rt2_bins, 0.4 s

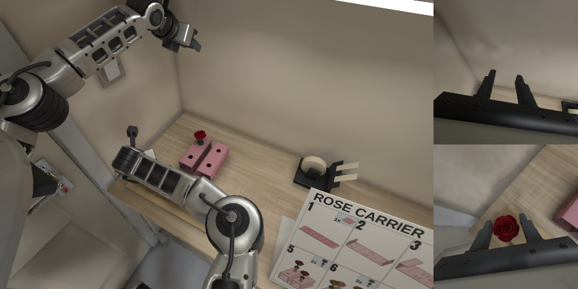R 447 241 102, 36 46 -81, 79 -61 0, 53. L 757 220 371, 77 0 -64, 0 -100 0, 40. Camera 227 -150 655, 57 29 -77, 47 -88 2

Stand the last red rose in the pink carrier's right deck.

0 128 128 125 128 128 128 145 128 128 128 128 128 128 163
